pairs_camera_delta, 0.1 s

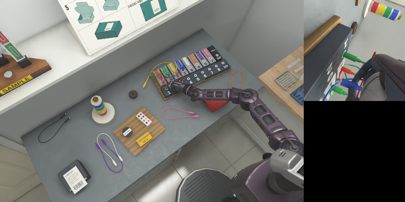R 128 -125 1351, -20 -66 73, -98 17 -11, 2, tips 14 28 90, 15 47 92, 5 38 52, -8 37 46, -19 35 42. Base. Camera 1261, -2 -42 -91

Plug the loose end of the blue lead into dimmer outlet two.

position x=+3 y=+1 z=+0 rotation rx=-0.6 ry=-2.8 rz=+1.3 grip=-2 thumb thumb_x=+2 thumb_y=+13 thumb_z=-6 index index_x=+3 index_y=-12 index_z=-7 middle middle_x=+0 middle_y=+0 middle_z=+0 ring ring_x=+0 ring_y=+0 ring_z=+0 little little_x=+0 little_y=+0 little_z=+0 | base forward=+0 left=+0 turn_left=+0.0
